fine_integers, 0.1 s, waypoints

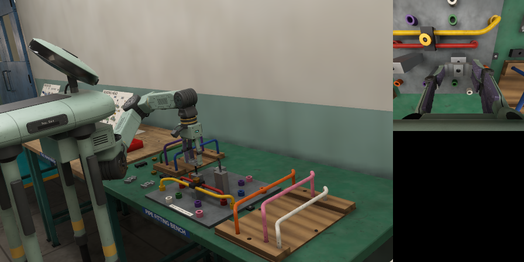R 512 -159 125, 0 0 -100, 1 100 0, 55. Base. Camera -365 -1365 652, 58 77 -27, 77 -62 -13
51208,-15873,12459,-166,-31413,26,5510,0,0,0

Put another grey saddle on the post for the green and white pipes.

51208,-15873,11859,-119,-31444,74,4568,31,27,-6
